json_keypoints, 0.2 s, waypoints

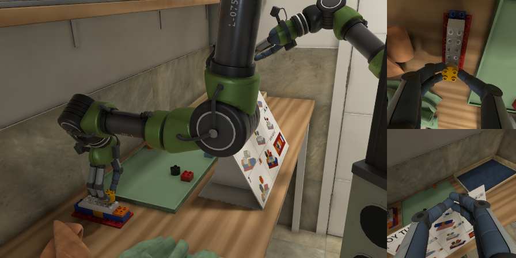R 480 -86 371, 79 26 -56, 27 -96 -6, 0, tips 0 -4 145, 12 4 146, -12 5 146. L 409 421 80, -6 7 -100, 66 -74 -9, 22, tips 0 19 144, 12 -19 146, -12 -21 146. Base. Camera -352 517 544, 84 -39 -38, -43 -90 -4
{"right": {"points": [386.0, -117.7, 438.0, 477.5, -76.7, 371.3, 483.0, -95.9, 370.1], "thumb": [0.0, -4.0, 144.6], "index": [11.5, 4.4, 146.2], "middle": [-11.5, 5.1, 146.0]}, "left": {"points": [416.4, 412.2, 199.4, 422.7, 405.4, 78.0, 395.1, 436.2, 81.9], "thumb": [0.0, 18.7, 144.0], "index": [11.5, -18.9, 145.8], "middle": [-11.5, -21.0, 146.3]}, "base": [0.0, 0.0, 0.000]}

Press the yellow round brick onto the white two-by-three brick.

{"right": {"points": [385.7, -117.6, 438.1, 477.2, -76.5, 371.5, 482.7, -95.7, 370.2], "thumb": [0.0, -2.8, 144.2], "index": [11.5, 4.0, 146.1], "middle": [-11.5, 3.7, 145.8]}, "left": {"points": [420.4, 415.4, 191.4, 418.5, 411.1, 70.7, 400.7, 430.7, 73.3], "thumb": [0.0, -4.7, 132.4], "index": [11.5, 0.1, 137.9], "middle": [-11.5, 1.1, 137.4]}}
